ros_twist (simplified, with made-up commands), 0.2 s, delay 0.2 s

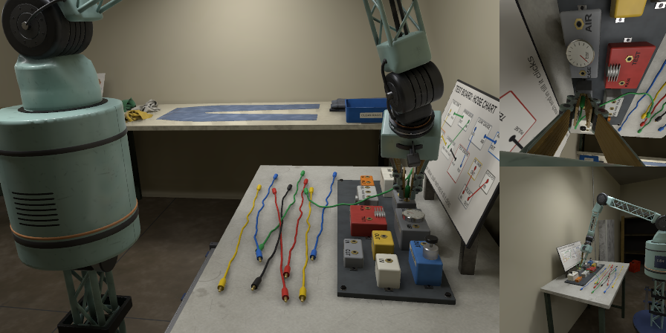R 184 -810 87, 53 -11 -84, 20 98 0, 12. Base. Camera -886 -612 501, 93 18 -31, 17 -98 -5

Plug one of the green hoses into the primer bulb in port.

twist: {linear: {x: 0.003, y: -0.001, z: -0.037}, angular: {x: 0.00, y: 0.00, z: 0.00}}
gripper: {position: 0.006}
cmd_vel: {linear: {x: 0.000, y: 0.000}, angular: {z: 0.00}}
